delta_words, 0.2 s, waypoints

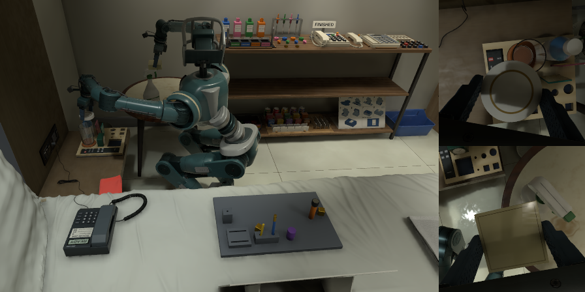R -339 712 1780, -27 96 -3, -13 -1 99, 74. L -677 908 1508, -24 97 5, 21 0 98, 73. Base. Camera 1547, 2 59 81, 100 -4 0

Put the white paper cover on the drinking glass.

R right 0 close 2 L left 27 down 18 away 4 ccw 3 close 1 B500500500
